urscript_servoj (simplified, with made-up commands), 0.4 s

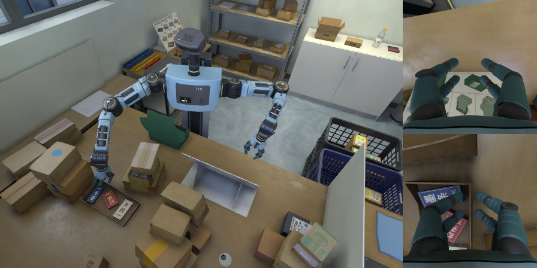R joints 68 54 -84 63 73 -72 -144, 543 -459 50, 4 -17 -98, -92 38 -11, 21, tips 19 -19 131, 19 19 131, -19 18 131, -19 -19 131. L joints 98 103 -107 126 93 -80 -97, 327 375 159, 0 -18 -98, 49 86 -16, 39, tips 18 27 131, 19 -28 131, -19 -28 131, -19 28 131. Torso joints 688. Base. Camera 1199 120 1186, -70 -4 -72, -9 100 3
right: servoj([1.1785, 0.9458, -1.4658, 1.1079, 1.2742, -1.2642, -2.5188])
right: rq_move(206)
right: set_thumb([0.019, -0.019, 0.131])
right: set_index([0.019, 0.019, 0.131])
right: set_middle([-0.019, 0.018, 0.131])
right: set_ring([-0.019, -0.019, 0.131])
left: servoj([1.7123, 1.7942, -1.8668, 2.1953, 1.6183, -1.3921, -1.6960])
left: rq_move(166)
left: set_thumb([0.018, 0.027, 0.131])
left: set_index([0.019, -0.028, 0.131])
left: set_middle([-0.019, -0.028, 0.131])
left: set_ring([-0.019, 0.028, 0.131])
set_torso([0.688])
set_base([0.000, 0.000, 0.0000])

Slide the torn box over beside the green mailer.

right: servoj([1.1544, 0.9289, -1.4676, 1.0808, 1.2660, -1.2292, -2.5203])
right: rq_move(221)
right: set_thumb([0.019, -0.014, 0.131])
right: set_index([0.019, 0.014, 0.131])
right: set_middle([-0.019, 0.013, 0.131])
right: set_ring([-0.019, -0.014, 0.131])
left: servoj([1.7122, 1.7935, -1.8672, 2.1943, 1.6192, -1.3919, -1.6965])
left: rq_move(165)
left: set_ring([-0.019, 0.029, 0.131])
